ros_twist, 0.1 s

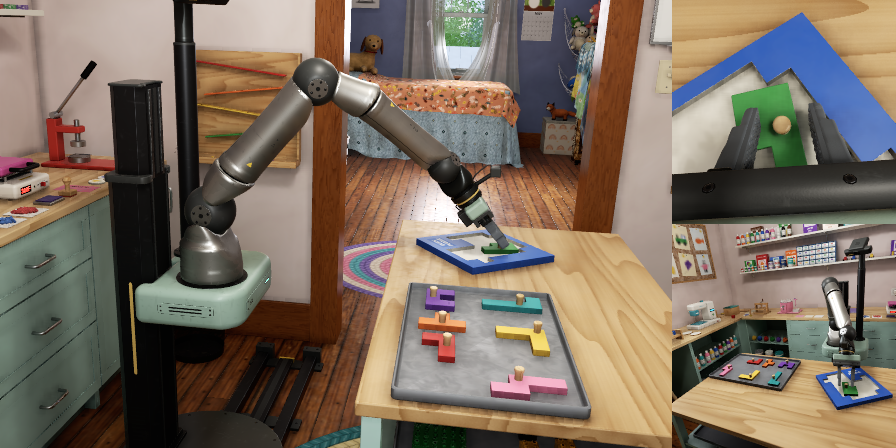R 704 142 43, 65 6 -76, 9 -100 0, 40. Base. Camera 564 -1468 524, -15 95 -28, 99 16 3

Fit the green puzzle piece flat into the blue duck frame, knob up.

twist: {linear: {x: -0.002, y: 0.006, z: -0.006}, angular: {x: 0.00, y: 0.00, z: 0.00}}
gripper: {position: 0.040}
cmd_vel: {linear: {x: 0.000, y: 0.000}, angular: {z: 0.00}}
